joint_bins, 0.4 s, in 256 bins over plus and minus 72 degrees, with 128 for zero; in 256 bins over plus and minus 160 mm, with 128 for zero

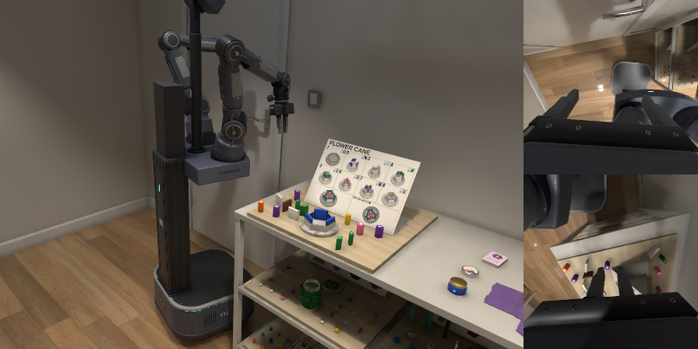R joints 30 -14 33 129 -24 66 -83, 274 -270 299, 1 -17 -99, 99 11 -1, 21. L joints 19 -19 21 112 -14 86 2, 273 270 399, 0 0 -100, 0 -100 0, 110. Torso joints 581. Base. Camera -796 -1714 776, 52 78 -36, 84 -54 4

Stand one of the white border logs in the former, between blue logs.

128 128 128 128 128 128 128 48 128 128 128 128 128 128 128 255 128 71 107 112
